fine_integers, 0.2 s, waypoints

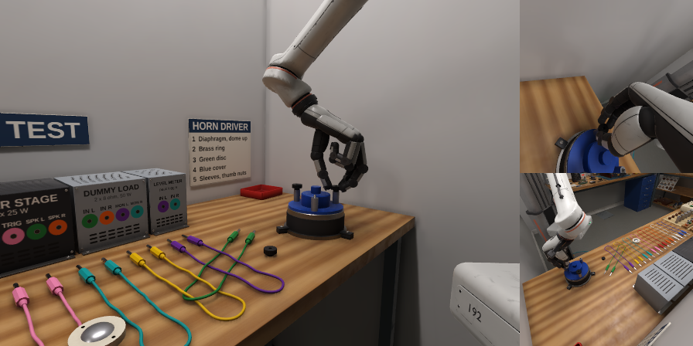R 262 -452 913, 0 1 -100, -99 15 0, 15, tips 22 47 176, 34 83 177, 8 85 177, -14 58 82, -30 58 74. Base. Camera 422 260 1038, 4 -99 -14, -100 -4 0
26152,-45196,91320,-20459,23721,53,1527,2226,4734,17579,3390,8326,17677,833,8457,17695,-1377,5803,8187,-3034,5794,7425,0,0,0

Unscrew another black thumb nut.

26035,-45168,91444,-25689,18076,90,42,2257,6826,16896,3186,7577,17449,812,7475,17246,-1470,5989,8042,-3008,5844,7321,-1,5,3
